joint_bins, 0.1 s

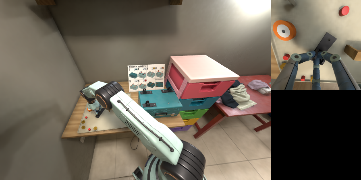R joints -14 59 59 -2 55 160, 616 160 38, -1 0 -100, -82 -57 1, 2, tips 0 -10 146, 5 6 145, -7 6 144. Torso joints 282. Base. Camera 38 160 757, 58 -44 -69, -60 -80 0

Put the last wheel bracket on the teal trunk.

128 124 130 128 130 127 0 128 128 128 127 128 127 129 128 128 128 128 128 128
